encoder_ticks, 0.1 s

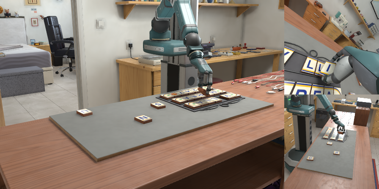R joints -68 56 79 3 -3, 318 664 74, 6 7 -100, 35 93 9, 34, tips 16 12 124, 15 77 125, 7 45 63. Torso joints 690. Base. Camera 1181 1505 384, -52 -81 -27, -84 55 -1
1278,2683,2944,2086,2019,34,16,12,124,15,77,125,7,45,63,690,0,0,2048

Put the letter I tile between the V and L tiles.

1212,2671,2961,2102,1904,18,17,33,121,17,57,121,7,45,63,690,0,0,2048
